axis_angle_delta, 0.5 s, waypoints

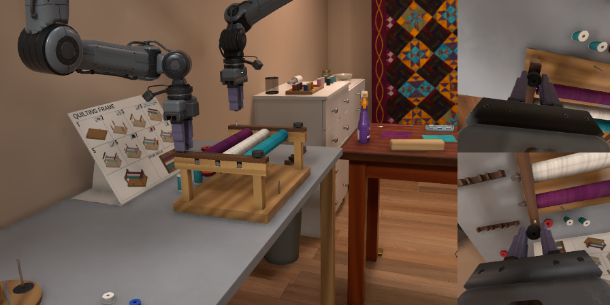R 317 -329 1027, 0 0 -100, -52 85 0, 29. L 143 -36 981, -1 1 -100, 51 -86 -1, 28. Base. Camera -883 490 1262, 81 -53 -26, -56 -83 -6

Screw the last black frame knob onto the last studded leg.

right position: 0.1 0.4 -0.7; gripper: 0.0
left position: 0.0 0.0 -0.2; gripper: 0.0
base: 0.0 0.0 0.0
